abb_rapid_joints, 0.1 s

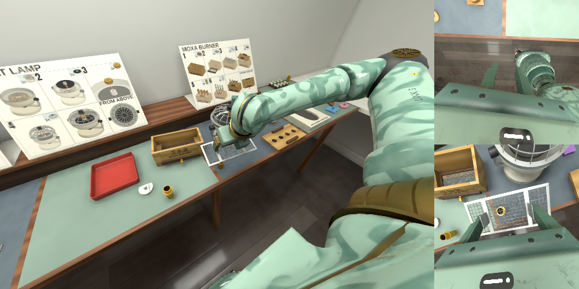R joints 123 63 -117 138 89 -93 115, 452 -271 151, 47 -11 -88, -16 -99 4, 97. L joints 1 118 19 122 148 -100 56, 385 365 260, 0 2 -100, -20 -98 -2, 38. Torso joints 267. Base. Head -32 45. Camera 165 -43 505, 61 -37 -70, -52 -85 0
T_ROB_R: MoveAbsJ [122.6,62.9,-117.4,138.2,89.3,-92.6,115.5], vmax, fine, tool0;
T_ROB_R: g_MoveTo 97.3;
T_ROB_L: MoveAbsJ [0.9,117.9,19.2,121.7,147.5,-99.8,56.1], vmax, fine, tool0;
T_ROB_L: g_MoveTo 37.7;
Set_torso [267.0];
Set_base [0.0,0.0,0.0];
Set_head [-31.6,44.7];

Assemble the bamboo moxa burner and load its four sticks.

T_ROB_R: MoveAbsJ [121.2,51.0,-115.8,133.4,90.3,-93.8,124.3], vmax, fine, tool0;
T_ROB_R: g_MoveTo 87.4;
T_ROB_L: MoveAbsJ [0.9,117.8,19.2,121.7,147.5,-99.8,56.0], vmax, fine, tool0;
Set_base [-0.1,0.1,0.0];
Set_head [-31.4,44.7];
